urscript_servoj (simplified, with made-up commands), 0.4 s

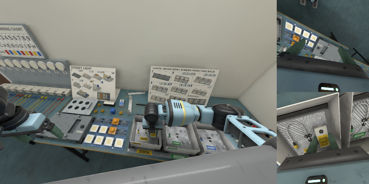R joints 71 32 -88 107 62 -93 91, 366 -143 52, -4 -15 -99, -26 -95 15, 35. L joints 107 78 -91 134 94 -92 56, 311 332 267, 1 0 -100, 1 100 0, 110. Torso joints 505. Base. Head -8 42. Camera 113 -12 637, 74 -10 -67, -14 -99 0
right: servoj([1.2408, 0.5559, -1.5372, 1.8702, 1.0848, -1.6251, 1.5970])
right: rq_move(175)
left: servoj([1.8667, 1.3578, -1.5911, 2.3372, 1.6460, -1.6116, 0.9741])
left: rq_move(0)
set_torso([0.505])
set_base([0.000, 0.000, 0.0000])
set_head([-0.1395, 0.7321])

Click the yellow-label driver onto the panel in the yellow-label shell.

right: servoj([1.2350, 0.5544, -1.5397, 1.8627, 1.0790, -1.6190, 1.5931])
right: rq_move(152)
left: servoj([1.8649, 1.3573, -1.5926, 2.3363, 1.6446, -1.6107, 0.9737])
set_base([0.000, 0.000, -0.0001])
set_head([-0.1414, 0.7299])
